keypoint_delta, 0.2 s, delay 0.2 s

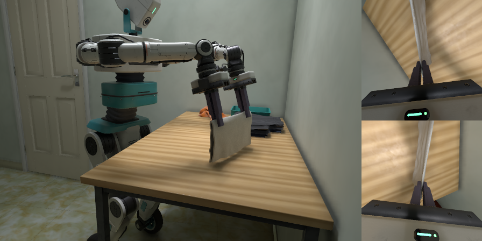R 133 190 811, 23 95 -20, 72 -31 -62, 7. L 273 191 973, 23 95 -21, -72 31 62, 7. Base. Camera 1120, 0 22 98, 100 -2 0

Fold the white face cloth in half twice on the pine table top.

R500500500496501503503499497 L500500500496502503503499498 B500500500
